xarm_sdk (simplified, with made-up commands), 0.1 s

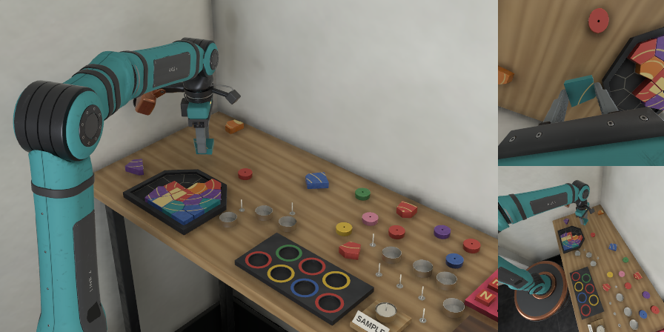R 646 237 63, 0 0 -100, -78 -62 0, 48. Camera -423 -929 992, 61 58 -54, 67 -74 -3
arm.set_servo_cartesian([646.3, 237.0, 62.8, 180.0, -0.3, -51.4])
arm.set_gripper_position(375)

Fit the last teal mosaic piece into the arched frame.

arm.set_servo_cartesian([608.9, 225.6, 62.9, 180.0, 0.1, -77.2])
arm.set_gripper_position(292)
